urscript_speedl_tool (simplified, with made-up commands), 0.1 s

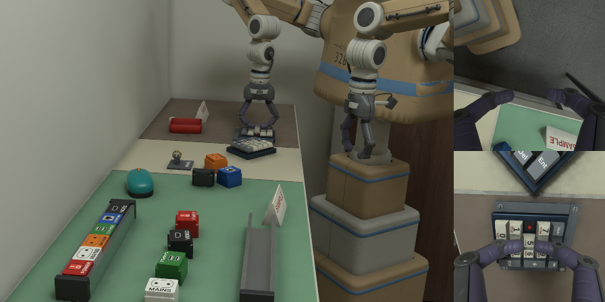R 109 472 1618, 0 100 0, -100 0 9, 13, tips 0 -16 130, 0 14 131. L 311 408 1213, 0 100 0, 25 0 -97, 39, tips 0 29 130, 0 -27 131. Base. Camera 1355, 1 32 95, 100 -4 0

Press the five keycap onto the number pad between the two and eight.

right: speedl(in_tool([0.000, 0.000, -0.009, 0.00, 0.00, 0.00]), a=5)
right: rq_move(250)
right: set_thumb([0.000, 0.027, 0.000])
right: set_index([0.000, -0.032, 0.000])
left: speedl(in_tool([0.000, 0.000, 0.000, 0.00, 0.00, 0.00]), a=5)
left: rq_move(176)
left: set_thumb([0.000, 0.000, 0.000])
left: set_index([0.000, 0.000, 0.000])
set_base([0.000, 0.000, 0.00])
